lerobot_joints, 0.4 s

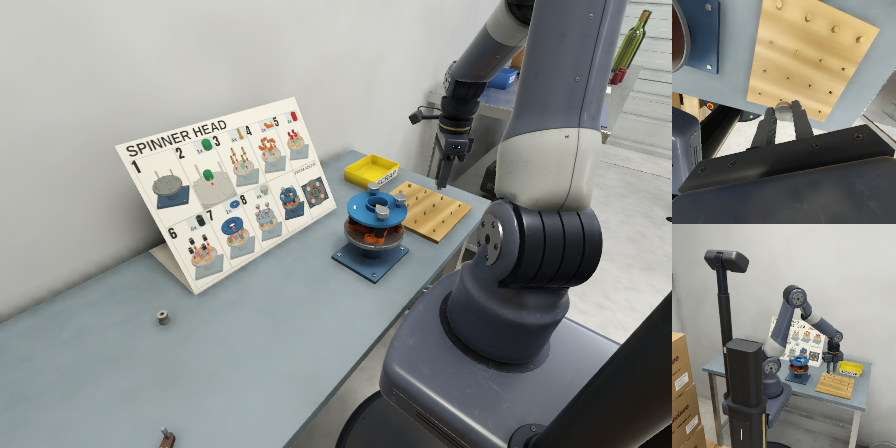R joints 50 26 103 0 51 -84, 303 -288 928, 0 -1 -100, 57 -82 0, 24. Torso joints 492. Base. Camera 43 424 1314, 51 -62 -60, -76 -65 3
{"j1.pos": 49.8, "j2.pos": 26.3, "j3.pos": 102.9, "j4.pos": -0.3, "j5.pos": 50.6, "j6.pos": -84.5, "grip.pos": 22, "t1.pos": 492.1, "forward.pos": 0.0, "left.pos": 0.0, "turn_left.pos": 0.0}

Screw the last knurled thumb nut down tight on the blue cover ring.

{"j1.pos": 36.9, "j2.pos": 17.4, "j3.pos": 108.1, "j4.pos": 0.1, "j5.pos": 54.9, "j6.pos": -114.3, "grip.pos": 0, "t1.pos": 492.1, "forward.pos": -0.1, "left.pos": -0.1, "turn_left.pos": 0.0}
